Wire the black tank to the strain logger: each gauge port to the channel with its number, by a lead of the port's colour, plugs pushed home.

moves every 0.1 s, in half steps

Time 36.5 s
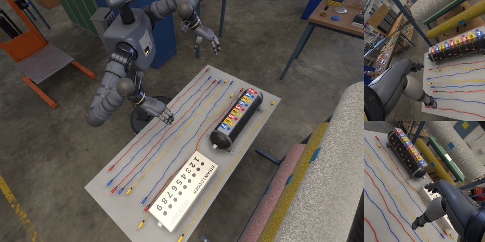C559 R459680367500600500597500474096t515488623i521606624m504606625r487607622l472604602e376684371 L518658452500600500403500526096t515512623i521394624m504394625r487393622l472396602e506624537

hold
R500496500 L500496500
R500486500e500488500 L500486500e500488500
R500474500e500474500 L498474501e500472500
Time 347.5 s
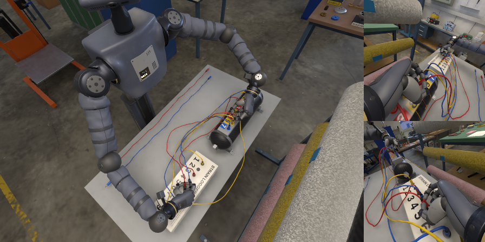C559 R485722298496563577600500505001t519534607i520555608m506545563r490543556l478542551e408681312 L546696373423562483478500598000t517464606i518444609m506455562r490457556l478458550e549652476

hold
hold
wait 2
L501506497502498499500
L503510493502498496500
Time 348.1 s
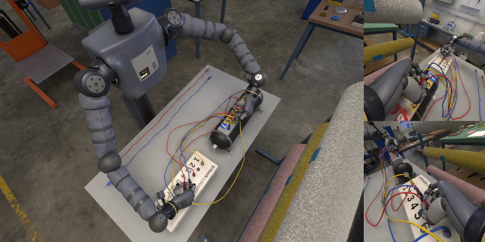C559 R485722298497563577600500505001t519534607i520555608m506545563r490543556l478542551e407681312 L546697373424562483478500597000t517464606i518444609m506455562r490457556l478458550e549652476

hold
Lt502488494i503513492
L500502500t501492496i502509495r500500499
Lt501494497i502507496
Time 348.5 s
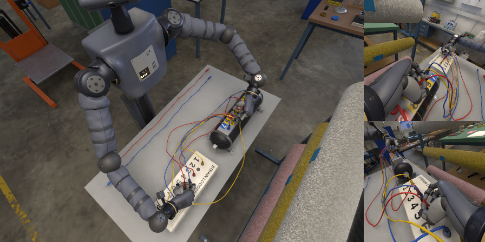C559 R485722298497563577600500505001t519534607i520555608m506545563r490543556l478542551e408681312 L547698372424563483477500597000t517464606i519444609m506455562r490457556l478458550e549652476

hold
hold
hold
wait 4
L500502500
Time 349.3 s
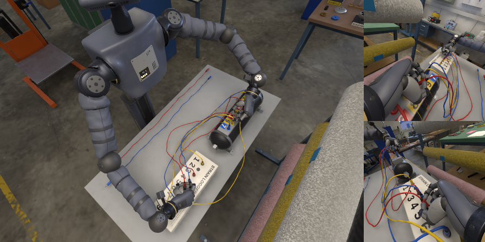C559 R485722298497563577600500505001t519534607i520555608m506545563r490543556l478542551e407681312 L547698372424563483477500597000t517464606i520444609m506455562r490457556l478458550e549652476

L501502502498502501500
L501504502
L503506501
L502506499
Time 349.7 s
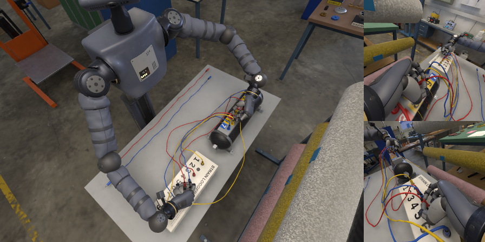C559 R485722298497563577600500505001t519534607i520555608m506545563r490543556l478542551e407681312 L547698373424563483478500598000t517464606i520444609m506455562r490457555l478458550e548653475

L500508500
L500506500
Lt501492496i500509495
Lt501491495i501510494
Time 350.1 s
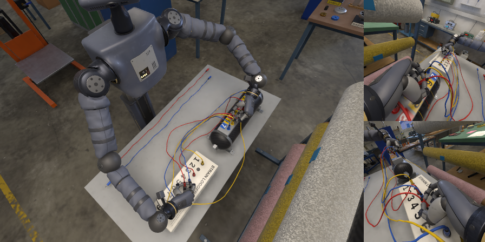C559 R485722298497563577600500505001t518534607i520555608m506545563r490543556l478542551e408681312 L547699373424563483478500598000t517464606i520444609m506455562r490457555l478458550e548653475

Lt502489495i502511493
Lt502488494i503513492
Lt502487493i501514491
Lt502486492
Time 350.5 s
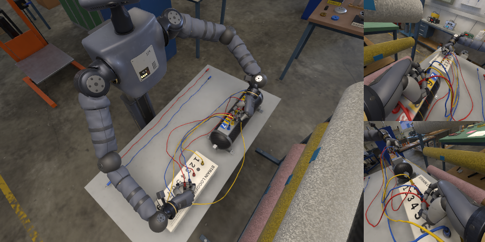C559 R485722298497563577600500505001t519534607i520555608m506545563r490543556l478542551e408681312 L547699373424563483478500598000t517464606i519444609m506455562r490457555l478458550e548653475

Lt502486492
hold
Rt502515491i501488492
hold
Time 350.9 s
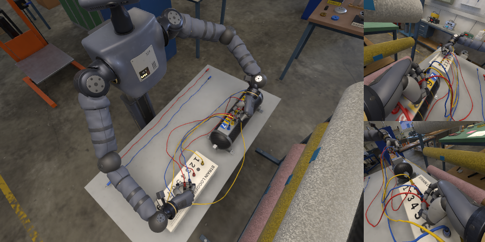C559 R485722298497563577600500505001t519534607i520556608m506545563r490543556l478542551e407681312 L547699373424563483478500598000t517464606i519444609m506455562r490457555l478458550e548653475

hold
hold
hold
hold
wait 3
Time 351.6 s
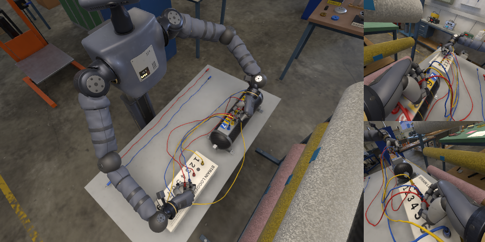C559 R485722298497563577600500505001t519535607i519556608m506545563r490543556l478542551e408681312 L547699373424563483478500598000t517464606i519444609m506455562r490457555l478458550e548653475

Rt502520487i504483488 L503502501t503480488i504519486m500500501r500500501
Rt502522486i504481487 L506500501499500503500t504479486i505521484
Rt502523485i504480486 L510500500499500506500
R499502498501500502500i505480486 L513500501
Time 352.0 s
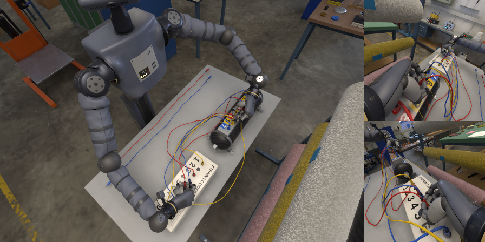C559 R485722298497563577600500505001t519535607i519556608m506545563r490543556l478542551e408681312 L548699373423561483479500598000t518464606i519444609m506455563r490457556l478458551e548654474

R498502494503500501500i505480485 L513500501499498503500t503478486
R499502491504500499500 L516500501501498504500m500500499
R499504488506500501500 L517500500501498504500
R499504488507500503500 L517502500499500503500
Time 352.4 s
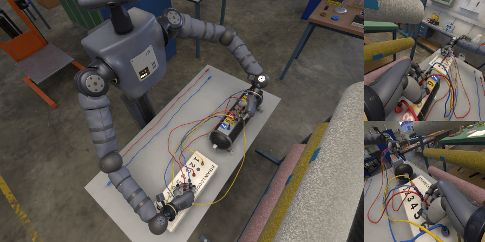C559 R485722297497560580600499505001t519535607i518557609m506545563r490543556l478542551e410680311 L549698373421559482478500598000t517464606i519444609m506455562r490457556l478458551e548654473

R499504488507500503500 L517504500499500503500
R499504488506500501500 L518504502499498503500
R496504491
Ri505478484 L512504504
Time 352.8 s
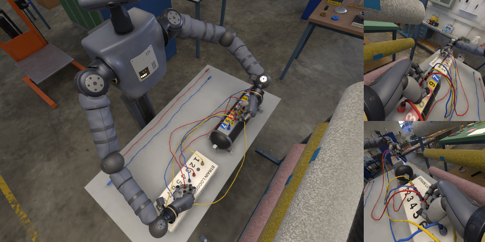C559 R485722296496557582600499505001t520536607i518557609m506545563r490543556l478542551e412679310 L551698373420557482478501598000t518464606i519443609m506455562r490457556l478458551e548655472

R499504496 L508504502
L507506500
R498506497 L508508502
R497508495 L508508504
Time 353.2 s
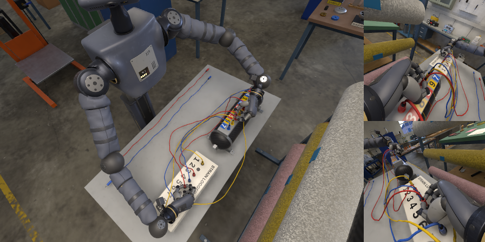C559 R485722296496558582600499505000t520536607i519557609m506545563r490543556l478542551e412679310 L551698373420557482478501598000t518464606i519443609m506455562r490457556l478458551e548655472

L507510503
R499510496 L508510502
R498510497 L508510502
R496510498 L507508503
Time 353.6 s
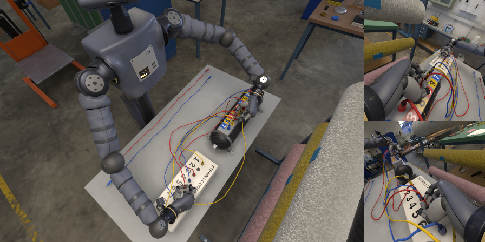C559 R485722296497558582600499505000t520536607i519557609m506545563r490543556l478542551e413679310 L551699373420557482478501598000t518464606i519443609m506455562r490457556l478458551e548655472

hold
hold
hold
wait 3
Li505523483
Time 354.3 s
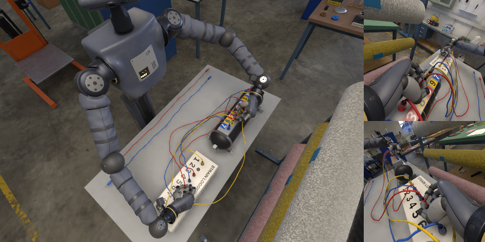C559 R485722296497558582600499505000t520536607i519557609m506545563r490543556l478542551e413679310 L551699373420557482478501598000t518464606i519443609m506455562r490457556l478458551e548655472

hold
hold
hold
hold
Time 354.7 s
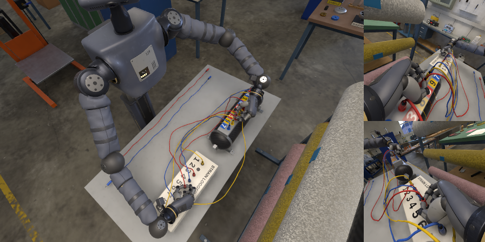C559 R485722296497558582600499505000t520536607i519557609m506545563r490543556l478542551e413679310 L551699373420557482478501598000t518464606i519443610m506455562r490457556l478458551e548655472

hold
hold
R493506497
R492504498
R494506499
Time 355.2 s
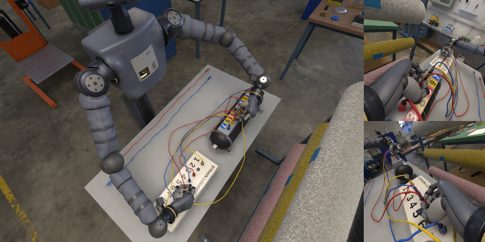C559 R485722296497558582600499505000t519536607i519557609m506545563r490543556l478542551e412679310 L551699373420557482478501598000t518464606i519443610m506455562r490457556l478458551e548655472

R498508497
R496508498
R493510497
R496512498
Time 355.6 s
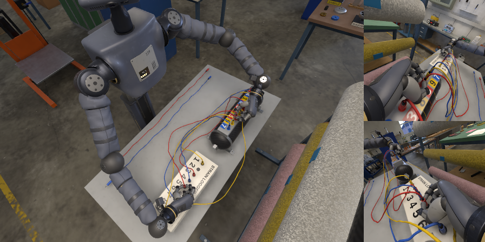C559 R485722296497558582600499505000t520536607i519557609m506545563r490543556l478542551e412679310 L551699373420557482478501598000t518464606i519443610m506455562r490457556l478458551e548655472

R498512497
R496512498
hold
hold
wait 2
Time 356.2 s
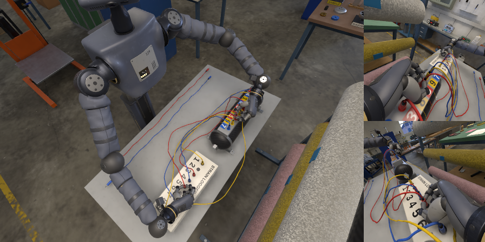C559 R485723296497558581600499505000t519536607i519557609m506545563r490543556l478542551e412679310 L551699373420557482478501598000t518464606i519443610m506455562r490457556l478458551e548655472

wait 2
R496506498t501521487i504479485m500499501r500500501l500500501 L503502501t503480487i505521484m500500501l500500501
R499502498t500512493i502489492m500499505r500499502l501498504 L500500500t501489494i502511491m500501505r499500503l501501503
R500502500t499500499i500500497m500498508r500499505l501498506 L500500500t500500499i500500496m500501509r500504506l501502507
R500500500498500501500t498496500i499505498m500500506r500498505l500498507 L500500500502500499500t500504501i500495498m500499508r500504507l500502504
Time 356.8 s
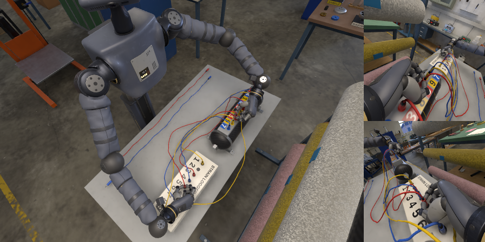C559 R485723296496558581600499505000t519535606i519558608m506544569r490542560l479540554e412679310 L551699373420557482478500598000t517464605i518442608m507456569r490459560l479460555e548655473

R500498500486500500500t498495500m500500506l500499506 L500494500503500486500t500505501i499495499m500500507r500502508
R500494500473500499500i499504499m500500505r500500502l500499505 L502490499507500471500m500501504r500500506l500500502
R500490500467500498500i500501500r500500502l500500503 L500490500507500464500i500499500m500501503
R498490501464500498500t500501500r500500502l500500501 L497490499507500464500r500499503
